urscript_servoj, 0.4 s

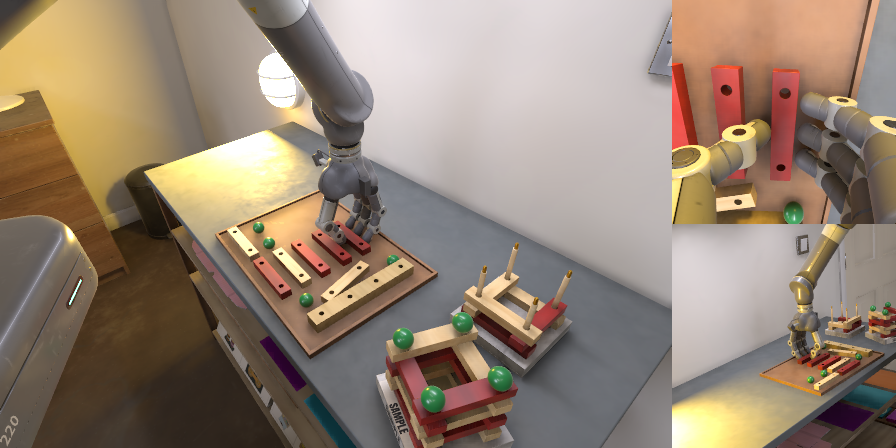R joints -49 58 -6 86 -2 42 5, 492 434 31, 0 0 -100, 91 41 0, 24, tips 0 -25 175, 30 23 178, 0 23 178, -30 23 178. Torso joints 848. Base. Camera 366 -195 531, 12 79 -60, 98 -20 -6
servoj([-0.8602, 1.0195, -0.1031, 1.5007, -0.0414, 0.7289, 0.0790])
rq_move(215)
set_thumb([0.000, -0.025, 0.175])
set_index([0.030, 0.023, 0.178])
set_middle([0.000, 0.023, 0.178])
set_ring([-0.030, 0.023, 0.178])
set_torso([0.848])
set_base([0.000, 0.000, 0.0000])

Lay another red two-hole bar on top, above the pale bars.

servoj([-0.8595, 1.0190, -0.1030, 1.5021, -0.0408, 0.7265, 0.0793])
rq_move(231)
set_thumb([0.000, -0.021, 0.176])
set_index([0.030, 0.019, 0.179])
set_middle([0.000, 0.017, 0.178])
set_ring([-0.030, 0.017, 0.178])
set_base([0.000, 0.000, -0.0001])
